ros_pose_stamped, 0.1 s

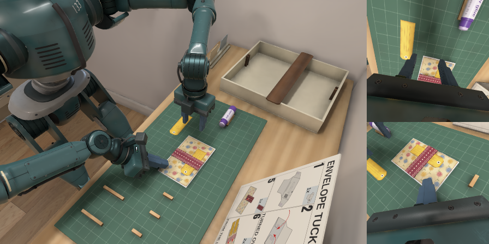R 457 -51 26, 55 53 -64, 71 -70 3, 0. L 467 103 65, 2 0 -100, 100 -2 2, 50. Base. Camera 727 -378 665, -36 57 -74, 85 53 0
right_pose: {position: {x: 0.4572, y: -0.0506, z: 0.0261}, orientation: {x: -0.833, y: -0.358, z: -0.394, w: 0.151}}
right_gripper: {position: 0.0000}
left_pose: {position: {x: 0.4673, y: 0.1026, z: 0.0652}, orientation: {x: 0.716, y: 0.698, z: 0.007, w: 0.007}}
left_gripper: {position: 0.0496}
base: {forward: 0.0000, left: 0.0000, turn_left: 0.000}

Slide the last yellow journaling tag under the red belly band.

right_pose: {position: {x: 0.4569, y: -0.0511, z: 0.0234}, orientation: {x: -0.835, y: -0.357, z: -0.390, w: 0.149}}
right_gripper: {position: 0.0002}
left_pose: {position: {x: 0.4314, y: 0.1366, z: 0.0631}, orientation: {x: 0.711, y: 0.703, z: 0.002, w: 0.002}}
